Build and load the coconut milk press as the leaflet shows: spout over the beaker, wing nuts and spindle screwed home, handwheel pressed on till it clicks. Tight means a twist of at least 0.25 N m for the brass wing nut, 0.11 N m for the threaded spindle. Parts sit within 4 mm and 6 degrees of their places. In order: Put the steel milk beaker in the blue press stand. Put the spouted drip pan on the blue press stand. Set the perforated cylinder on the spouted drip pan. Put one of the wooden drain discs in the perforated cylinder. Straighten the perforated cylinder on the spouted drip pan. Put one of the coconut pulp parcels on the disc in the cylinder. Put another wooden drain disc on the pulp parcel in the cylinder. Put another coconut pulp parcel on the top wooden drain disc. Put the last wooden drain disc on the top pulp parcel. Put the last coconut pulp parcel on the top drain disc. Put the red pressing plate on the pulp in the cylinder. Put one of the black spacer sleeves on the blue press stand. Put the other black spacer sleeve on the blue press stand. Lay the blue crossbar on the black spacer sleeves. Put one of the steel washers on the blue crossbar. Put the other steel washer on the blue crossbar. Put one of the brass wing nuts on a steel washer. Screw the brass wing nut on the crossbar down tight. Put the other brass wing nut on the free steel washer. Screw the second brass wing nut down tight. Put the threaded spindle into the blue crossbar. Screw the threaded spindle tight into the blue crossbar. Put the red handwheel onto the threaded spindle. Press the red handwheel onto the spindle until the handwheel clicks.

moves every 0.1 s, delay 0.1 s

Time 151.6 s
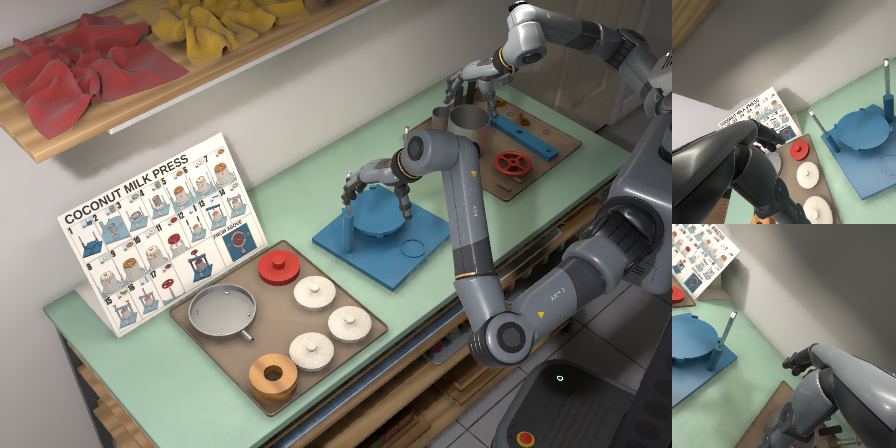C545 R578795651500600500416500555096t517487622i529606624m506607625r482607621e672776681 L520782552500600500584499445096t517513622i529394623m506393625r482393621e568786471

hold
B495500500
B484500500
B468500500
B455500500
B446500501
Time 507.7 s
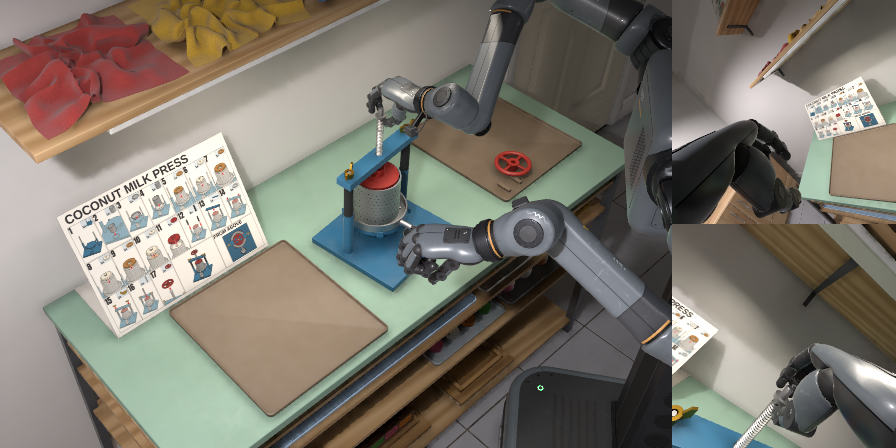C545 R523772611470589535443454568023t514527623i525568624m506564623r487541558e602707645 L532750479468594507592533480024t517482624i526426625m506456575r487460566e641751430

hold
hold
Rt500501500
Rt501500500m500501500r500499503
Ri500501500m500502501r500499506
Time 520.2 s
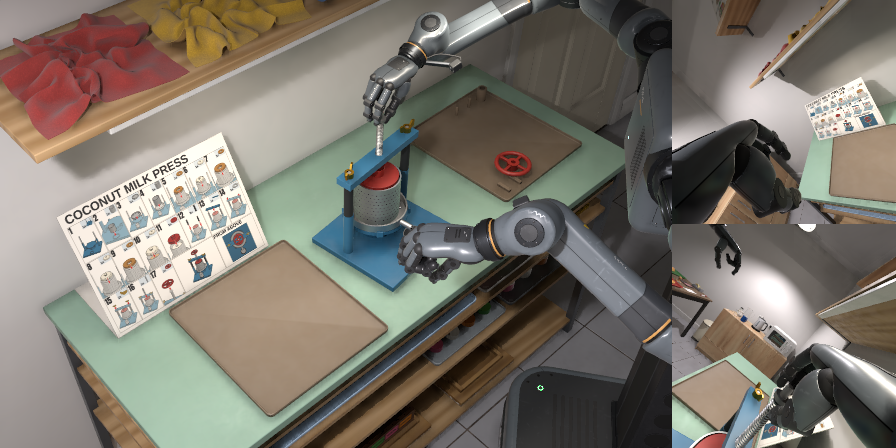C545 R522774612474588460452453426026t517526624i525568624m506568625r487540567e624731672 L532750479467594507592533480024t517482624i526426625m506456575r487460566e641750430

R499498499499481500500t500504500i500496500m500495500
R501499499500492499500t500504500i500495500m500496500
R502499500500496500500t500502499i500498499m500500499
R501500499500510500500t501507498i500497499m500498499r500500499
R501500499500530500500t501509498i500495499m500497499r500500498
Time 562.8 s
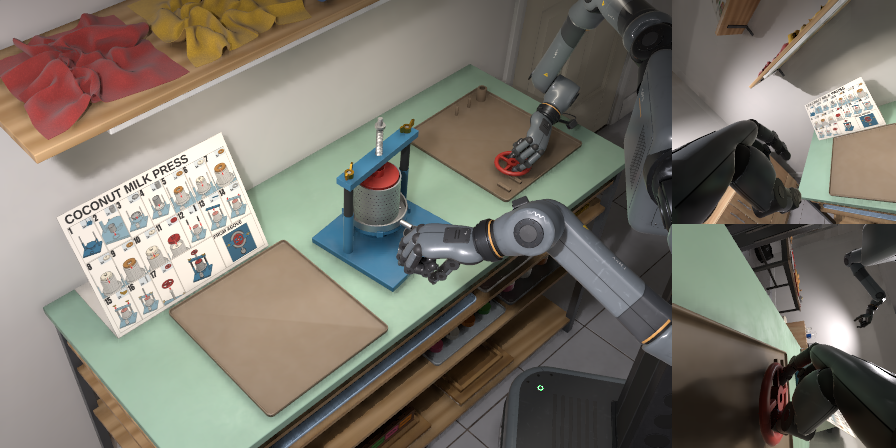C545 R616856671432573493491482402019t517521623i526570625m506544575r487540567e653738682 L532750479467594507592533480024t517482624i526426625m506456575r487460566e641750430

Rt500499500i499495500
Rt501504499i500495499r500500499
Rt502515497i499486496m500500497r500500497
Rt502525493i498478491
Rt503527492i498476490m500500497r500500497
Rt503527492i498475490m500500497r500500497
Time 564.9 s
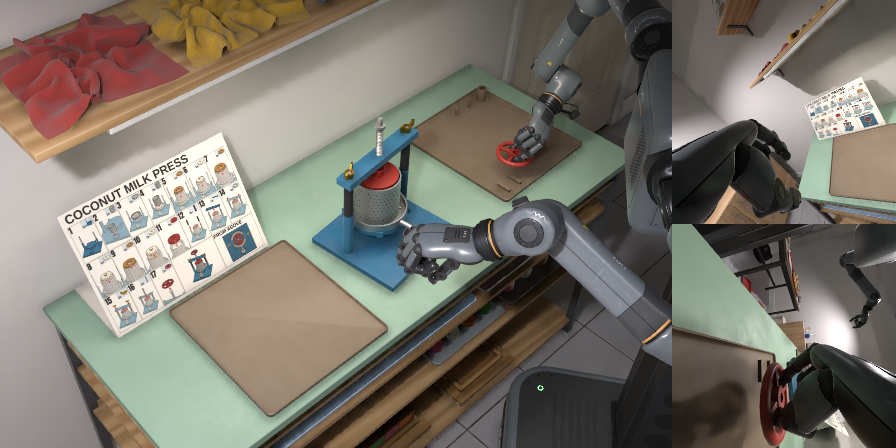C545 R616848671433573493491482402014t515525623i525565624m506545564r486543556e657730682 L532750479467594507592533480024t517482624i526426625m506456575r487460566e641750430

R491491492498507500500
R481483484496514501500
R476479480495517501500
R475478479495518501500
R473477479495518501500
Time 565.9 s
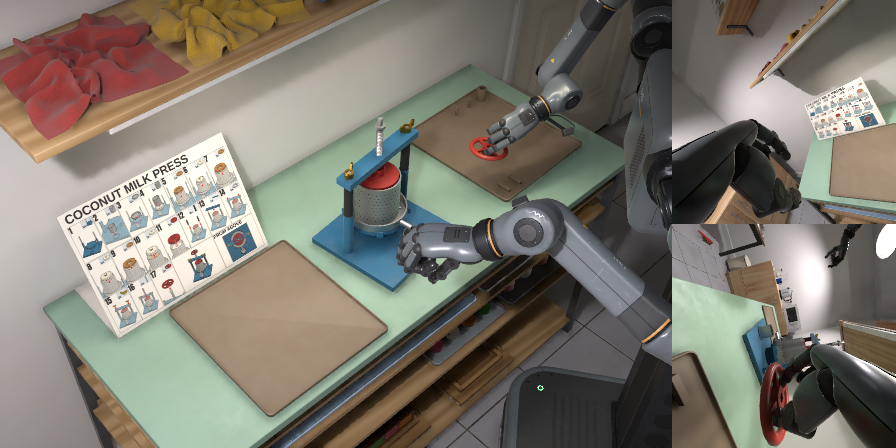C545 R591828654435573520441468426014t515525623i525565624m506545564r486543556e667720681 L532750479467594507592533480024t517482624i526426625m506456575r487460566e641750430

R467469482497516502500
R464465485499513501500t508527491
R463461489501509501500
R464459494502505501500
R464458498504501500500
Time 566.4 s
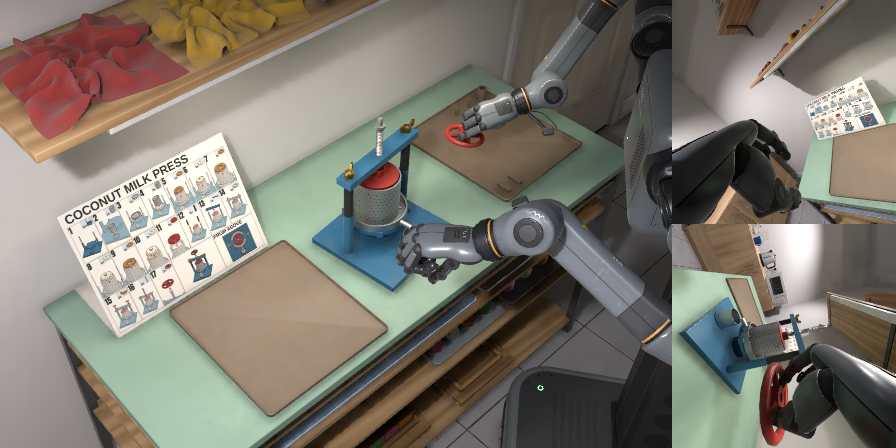C545 R572809647440573533427467440014t516525623i525565624m506545564r486543556e669717680 L532750479468594507592533480024t517482624i526426625m506456575r487460566e641750430

R465459501505498500500
R465458502506497500500
R466458503506498499500
R465458502506498499500
R466459501506498500500
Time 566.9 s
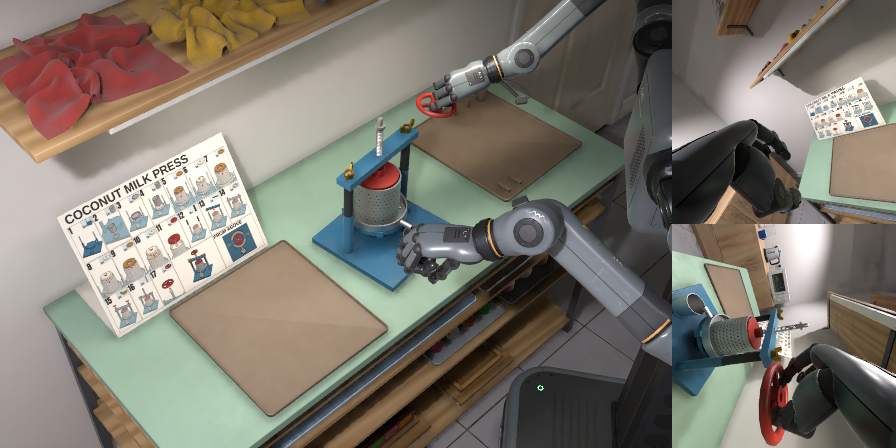C545 R556789649440571537429474435014t516525623i525565624m506545564r486543556e669714680 L532750479467594507592533480024t517482624i526426625m506456575r487460566e641750430

R466458501506498500500
R465458500506498500500e482490498
R465461492505500499500
R465465482504503499500
R470477468502507498500
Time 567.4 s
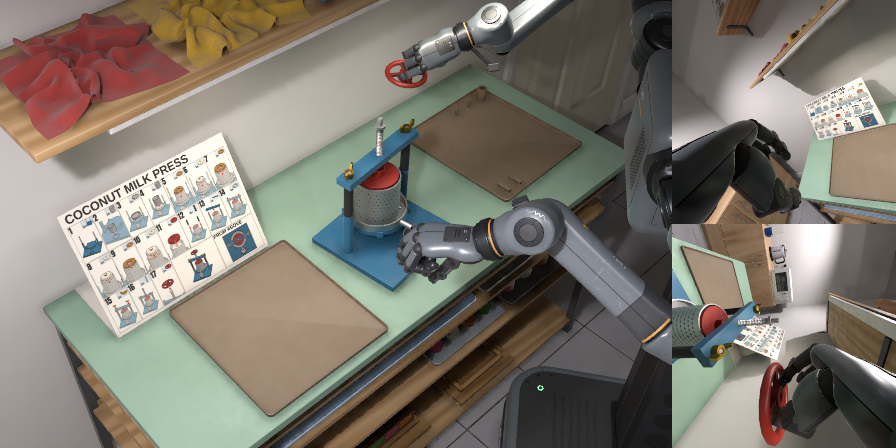C545 R535766646441568543430482431014t516525623i525565624m506545564r486543556e656708678 L532750479467594507592533480024t517482624i526426625m506456575r487460566e641750430

R475487457500510497500
R481496450498512497500
R484501447497513498500e445488476
R486503447497513499500e446489471
R488503450498512499500e451492469
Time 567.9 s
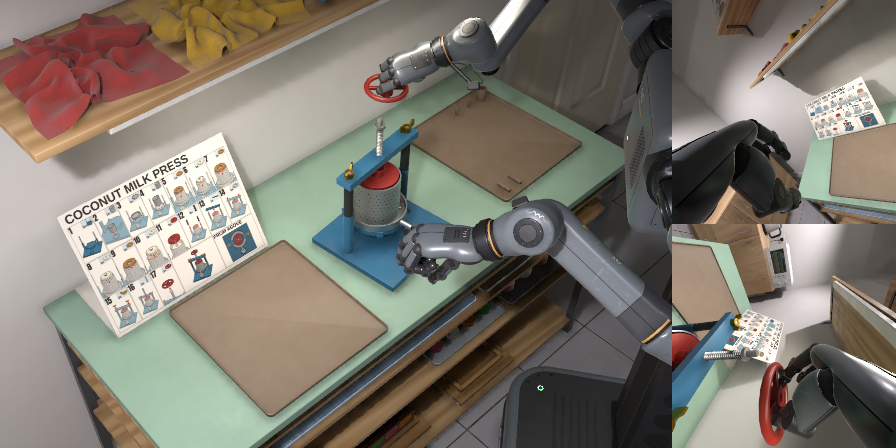C545 R525764624453572551418485445014t516525624i525565625m506545564r486543556e634702671 L532750479468594507592533480024t517482624i526426625m506456575r487460566e641750430

R491507463498508499500e463498474
R495510478499505499500
R498507492
R501502498
hold
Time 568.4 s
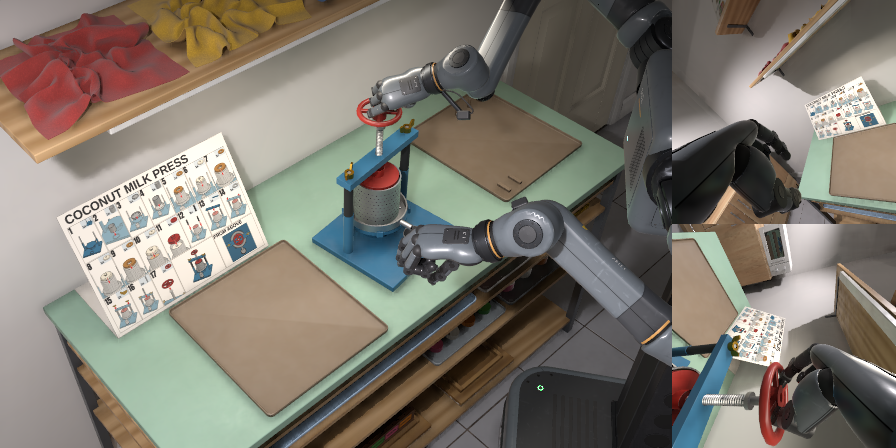C545 R521768610460574555412485456014t516525624i525565625m506545564r486543556e617701660 L532750479468594507592533480024t517482624i526426625m506456575r487460566e641750430

hold
hold
hold
R500500500
hold
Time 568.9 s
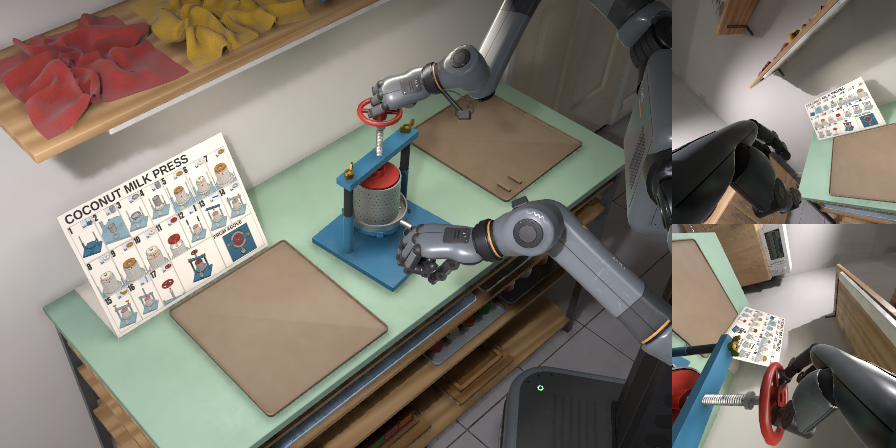C545 R522768610460574555412485455014t516525624i525565625m506545564r486543556e617701660 L532750479468594507592533480024t517482624i526426625m506456575r487460566e641750430

hold
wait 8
R501499500
hold
hold
hold
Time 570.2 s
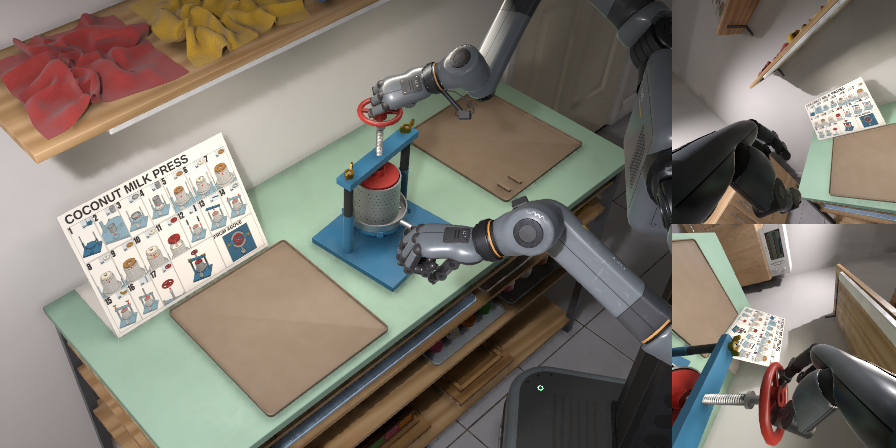C545 R522768610460574555412485455014t516525624i525565625m506545564r486543556e617701660 L532750479468594507592533480024t517482624i526426625m506456575r487460566e641750430

R501499502499500500500
R502499503498500499500
R502502503498500499500
R501504502
R500506500
R500506499
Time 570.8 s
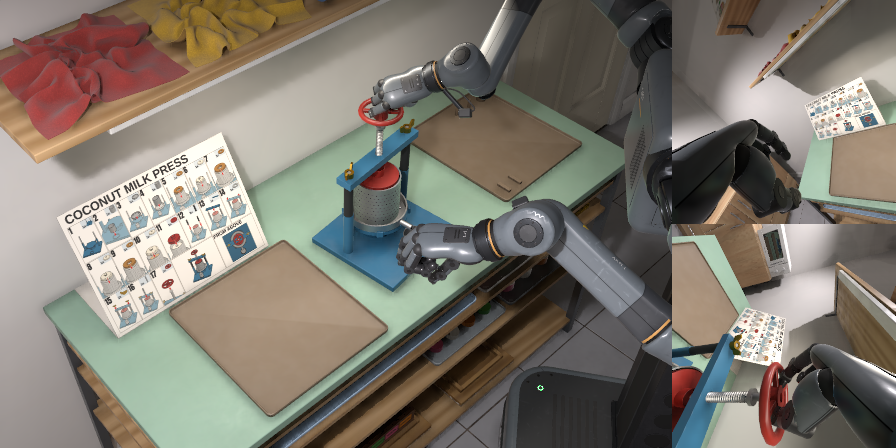C545 R522769611461575553412485456014t516525624i525565625m506545564r486543556e618702661 L532750479467594507592533480024t517482624i526426625m506456575r487460566e641750430

R500506500
R500507500
R501508500
R501507500
R500504500
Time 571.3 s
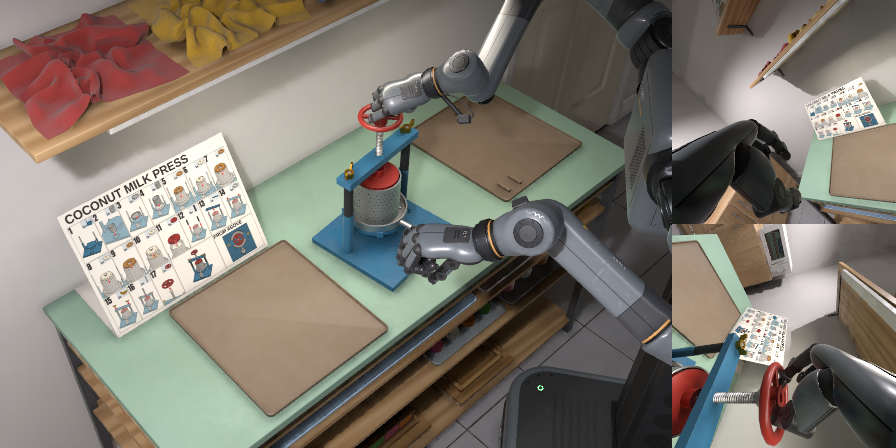C545 R522773611461575553412485456014t517525624i525565625m506545564r486543556e616704661 L532750479468594507592533480024t517482624i526426625m506456575r487460566e641750430

hold
hold
hold
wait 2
R500504501t507537485i498468485
R499508502t507539483i497466483
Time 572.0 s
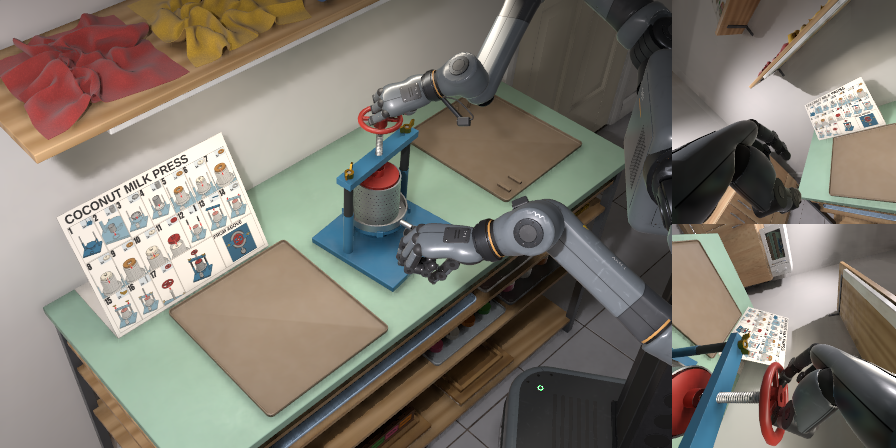C545 R522774611461575553412485456014t516525623i525565624m506545564r486543556e616704661 L532750479467594507592533480024t517482624i526426625m506456575r487460566e641750430

R499511502t508539483i497465483
R498514503t509539483i497465482
R498516504
R497517504t507537484i497464481
hold
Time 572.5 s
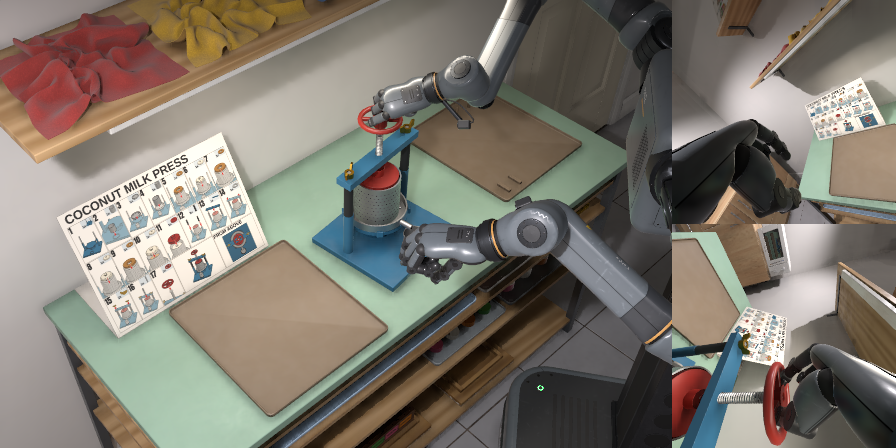C545 R522775611459574553412483456012t513526623i525565624m506545564r486543556e615706661 L533750479467594507592534480024t517482624i526426625m506456575r487460566e641750430

R497515504
hold
hold
hold
R497515505e498501498
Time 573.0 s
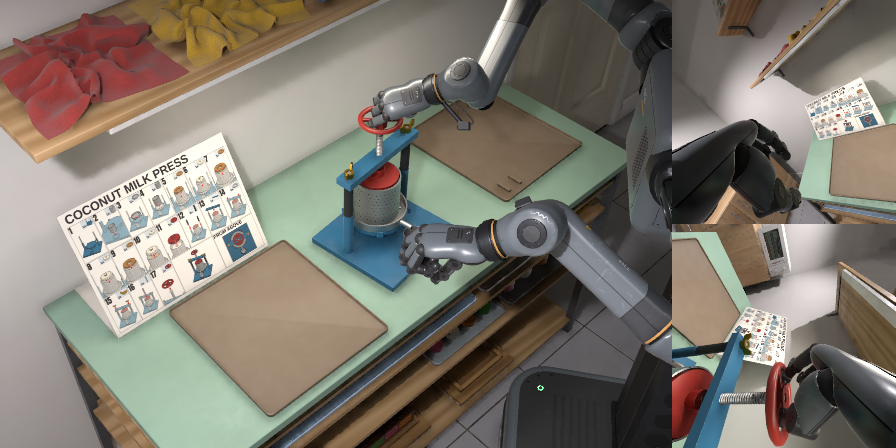C545 R522775611459574553412483456011t510527622i525564624m506545564r486543556e615706661 L533750479467594507592534480024t517482624i526426625m506456575r487460566e641750430

R497516505
R497516505
hold
hold
R497510504
R499505502
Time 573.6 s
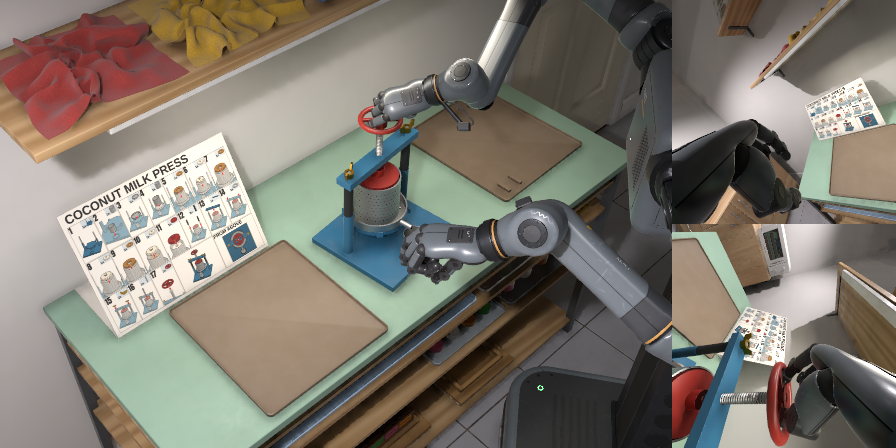C545 R522775611459575553412483456011t509527622i525564624m506545564r486543556e615706661 L533750479467594507592534480024t517482624i526426625m506456575r487460566e641751430

R499501501
R500498501
R500496500
R500494499
R501494499
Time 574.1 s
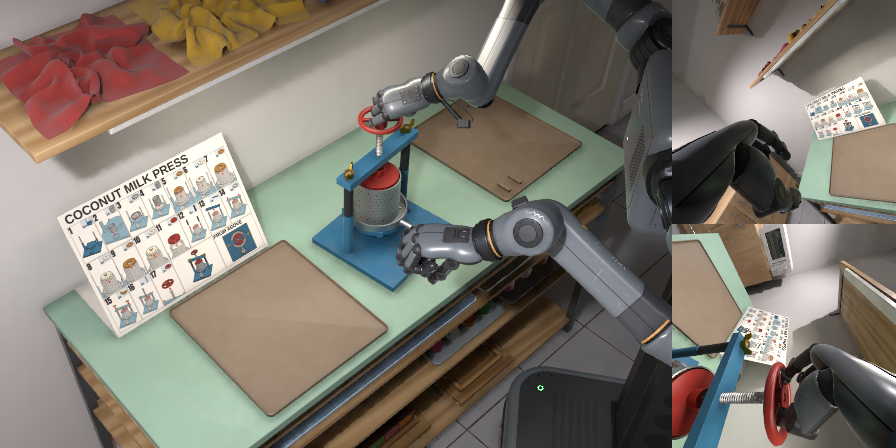C545 R522775611461576553411485456012t511527622i525564624m506545564r486543556e616705661 L532750479468594507592533480024t517482624i526426625m506456575r487460566e641751430

hold
Rt508537485i497465482
hold
Rt507534486i497467483
R500498500500504500500t507531489i498470486
R499500500500509500500t506528490i498473488
R499500500501512500500t506527491i498475489
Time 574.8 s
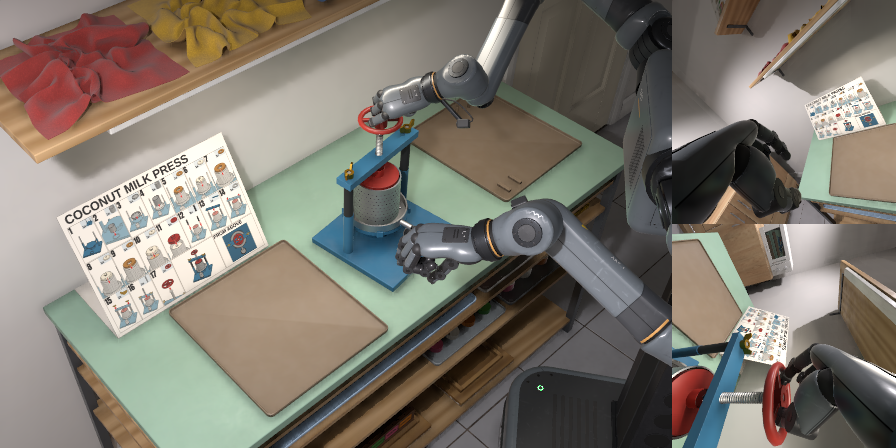C545 R522775611463576554410485459012t510526622i525564624m506545564r486543556e614705659 L532750479468594507592533480024t517482624i526426625m506456575r487460566e641750430

R499500500501515500500t507525492i498476490e485497484
R499500500500516500500t507524493i498477491
R499500500500516500500i498478491
R500500501501510500500t507524493i498479492
R501500501501504500500t507524493i498480492
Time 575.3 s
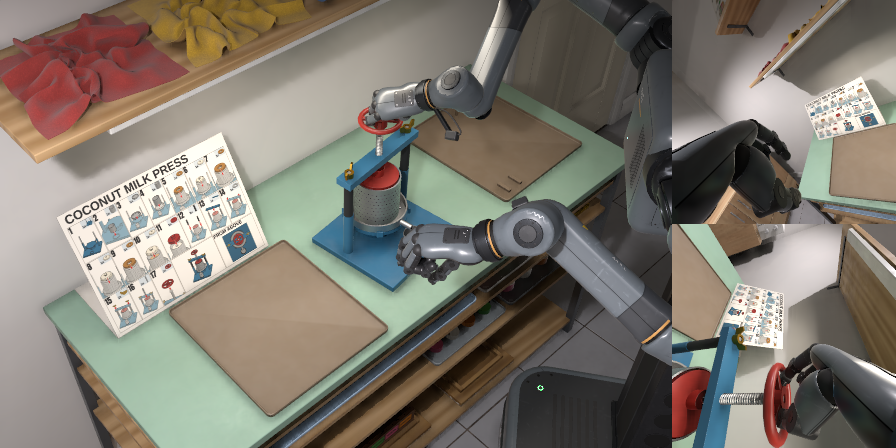C545 R522775611478575562402485484012t509525622i525563624m506545564r486543556e607705652 L532750479468594507592533480024t517482624i526426625m506456575r487460566e641750430

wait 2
Rt504512498i499490497
Rt500499500i500499500
Ri500501500
Rt500499500i500502500
Rt500499500i500502500
Rt500497500i500503500
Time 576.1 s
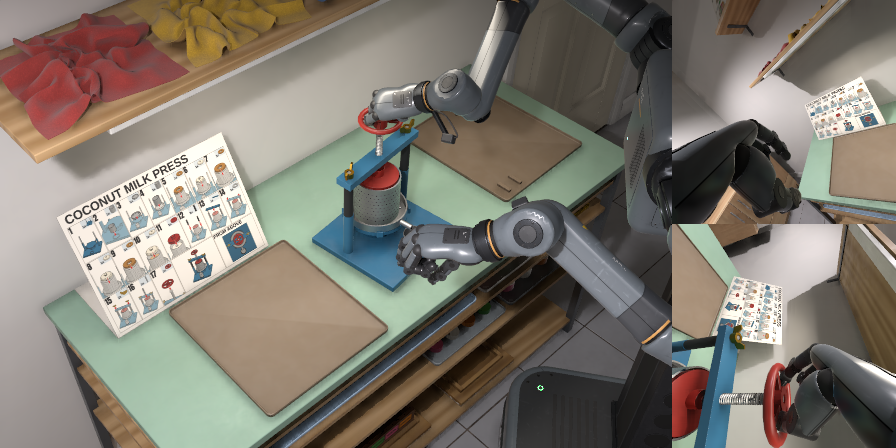C545 R522775611479575563402485485015t508524623i525565624m506545564r486543556e607705652 L532750479468594507592533480024t517482624i526426625m506456575r487460566e641750430

Rt501497500i500503500
Rt501497500i500503500
Rt501498500i500504500
hold
hold
Ri500504501
Rt501498500
hold
hold
Rt501499500i500504501
Ri500505501
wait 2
R498494501500507500500t501499500
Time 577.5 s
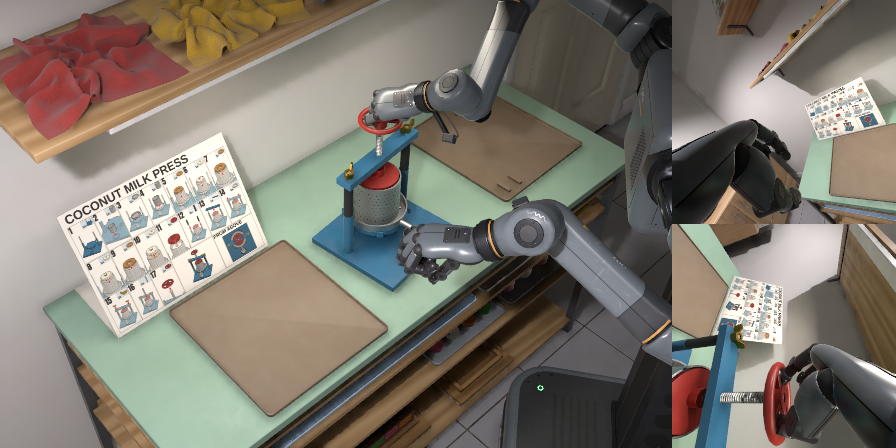C545 R523775611479575563402485485019t509521622i525567625m506545564r486543556e607705652 L532750479467594507592533480024t517482624i526426625m506456575r487460566e641750430

R498488501500512500500t503496500i501509500m500499502r500499502
R499480501500510501500t507490501i502516500m500500506r500499505
R505473501501505502500t509489501i502519499m500500506r500498506e504486497
R525486500500502500500t505494501i501510500m500500506r500498506e510487505
R539495500i500500501m500500505r500499505e514491512
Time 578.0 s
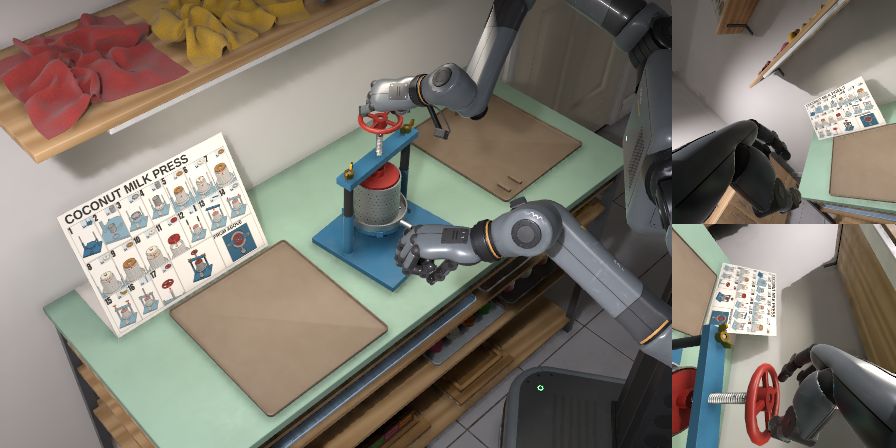C545 R524768611487575565401486497036t516512623i527584624m506545569r487541562e607700650 L531750479468594507592533480024t517482624i526426625m506456575r487460566e641750430

R544500500t500495501i500501501m500499505r500500504e515494514
R543501500t500493500i501505500e515494513
R535501500
R526501499
R515501499i500501500
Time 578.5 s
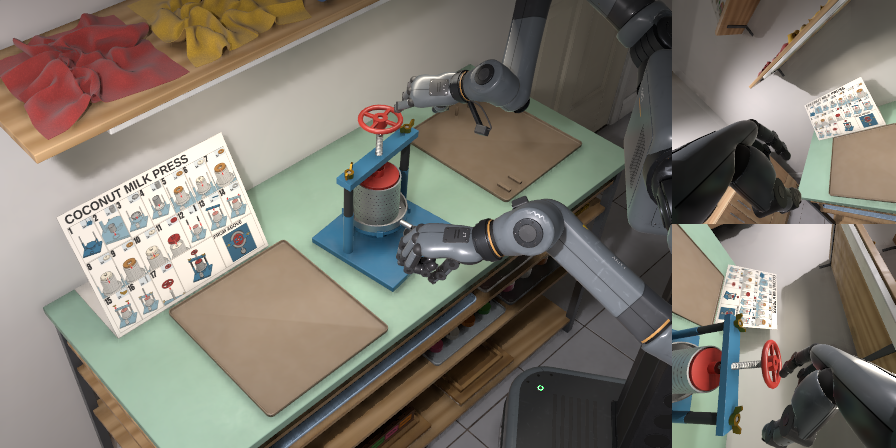C545 R544767611487575565401485497044t517505623i527588625m506543575r487540566e614698656 L532750479468594507592533480024t517482624i526426625m506456575r487460566e641750430

hold
hold
hold
hold
hold
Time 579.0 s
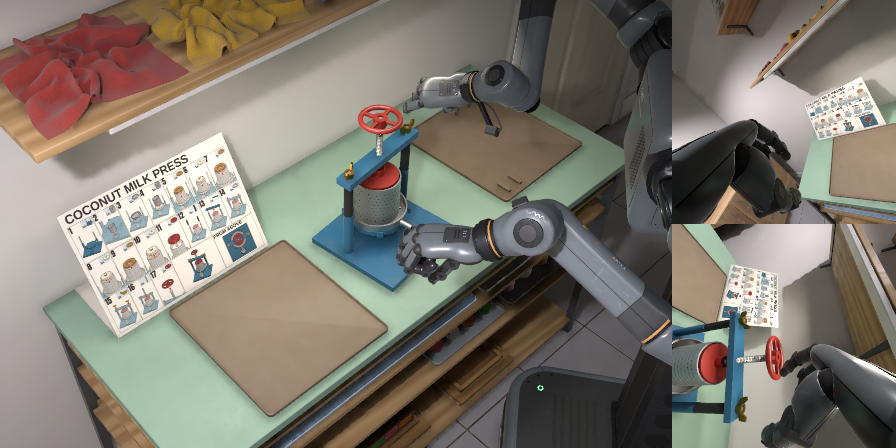C545 R547767611487575565401486497046t517504623i527589625m506543575r487540566e615698657 L532750479468594507592533480024t517482624i526426625m506456575r487460566e641750430

hold
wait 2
R483498501497499500500t500506500i499494500
R465496502494499499500t500512500i499489500
R453495502492498498500t500512500i499488500e494503496
R449496502491498499500t500511500i499488500e492504494
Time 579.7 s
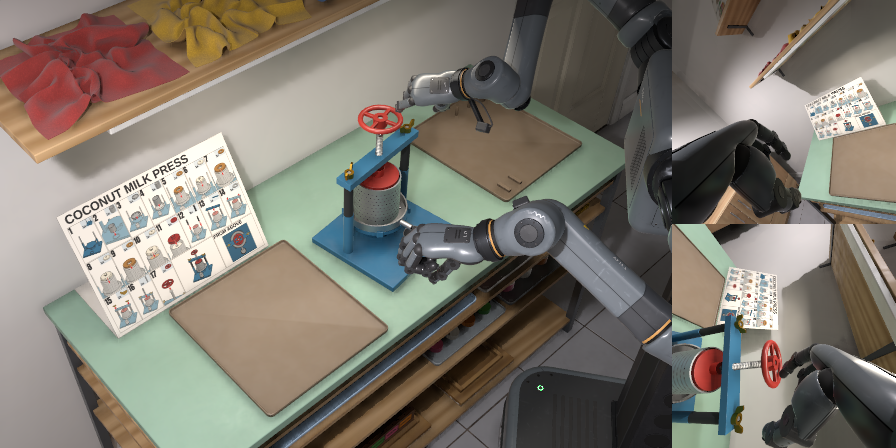C545 R540766611488578562401486498039t517509623i527584625m506543575r487540566e614699656 L532750479467594507592533480024t517482624i526426625m506456575r487460566e641750430

R459500502493498499500t500508500i499495500e491506494
R474504501495498500500i500495500e493506496
R488503500t500505499i499491498m500500499r500500499e497504499
R497501501t500498500i500498500m500501500r500500501
R500499500t500503500i499496499r500500501
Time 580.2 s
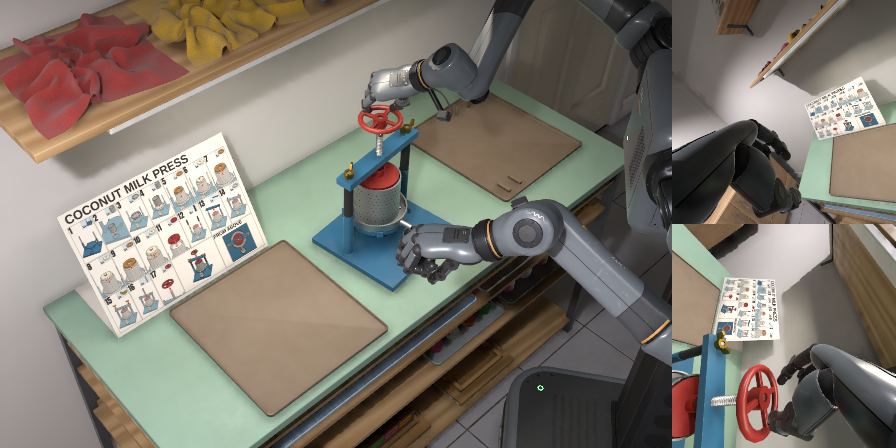C545 R522767612488584553401488496020t517521623i526571625m506544575r487540566e610701654 L532750479468594507592533480024t517482624i526426625m506456575r487460566e641750430

Rt500499501i500504501m500500501r500500501
hold
hold
Ri500501500
hold
